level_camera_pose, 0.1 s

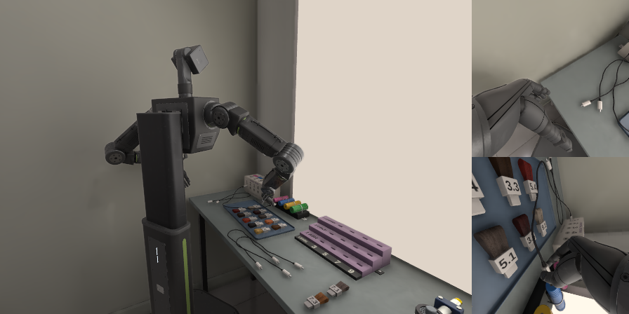R 190 516 1250, 51 82 26, -46 0 89, 3, tips 13 28 104, 13 50 106, 5 37 55, -9 36 49, -18 35 44. L -298 434 1409, 59 76 -29, 22 -50 -84, 81, tips 13 10 103, 18 -89 104, 3 -90 105, -11 -90 102, -24 -88 86. Base. Camera 574, 0 19 98, 100 2 0
R548629563551582526454500589003t500500500i500500500m500500500r500500500l500500500 L425608602559576471522450416081t500500500i500500500m500500500r500500500l500500500 B500500500

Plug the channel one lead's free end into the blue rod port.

R548629563551582526454500589000t500506498i501493498
